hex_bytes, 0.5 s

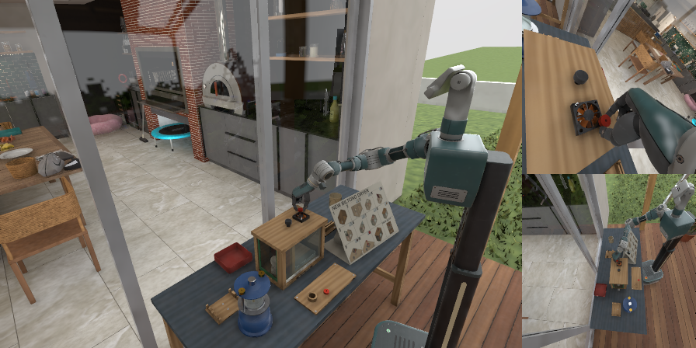R 151 776 1232, -1 100 2, -100 -1 4, 10, tips 16 30 125, 15 64 126, 6 45 69, -10 42 62, -22 40 56. Base. Camera 1803, -2 43 90, 100 5 0

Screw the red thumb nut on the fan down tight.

800800800800800800E0973A8038098AC80880A800800800800800800800800800800800800
